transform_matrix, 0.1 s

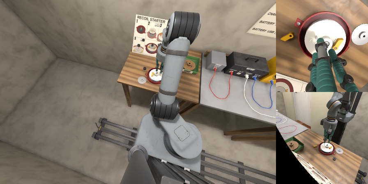R 532 171 899, 0 0 -100, -96 28 0, 27. Base. Camera -1 187 1562, 41 12 -90, 29 -96 0
matrix: -0.281 -0.960 -0.001 0.532 -0.960 0.281 -0.003 0.171 0.003 0.000 -1.000 0.899; gripper: 0.027
base: 0.000 0.000 0.000

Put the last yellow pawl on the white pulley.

matrix: 0.134 -0.991 0.001 0.552 -0.991 -0.134 -0.003 0.143 0.003 0.000 -1.000 0.899
